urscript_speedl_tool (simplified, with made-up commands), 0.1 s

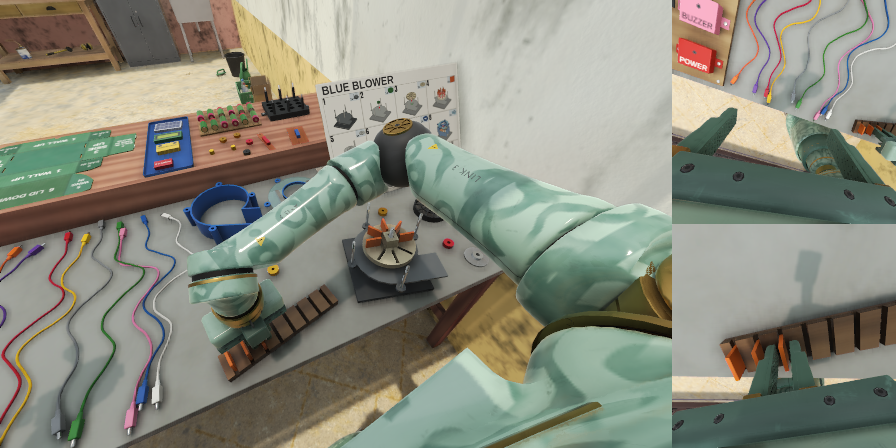R -139 489 174, 0 100 0, 79 0 61, 16. L -488 230 59, 0 100 0, 86 0 52, 110. Base. Head -31 47. Camera 522, 0 73 68, 100 0 0

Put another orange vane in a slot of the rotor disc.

right: speedl(in_tool([-0.005, 0.001, -0.001, 0.00, 0.00, 0.00]), a=5)
right: rq_move(218)
left: speedl(in_tool([0.000, 0.000, 0.000, 0.00, 0.00, 0.00]), a=5)
left: rq_move(0)
set_base([0.000, 0.000, 0.00])
set_head([0.00, 0.00])
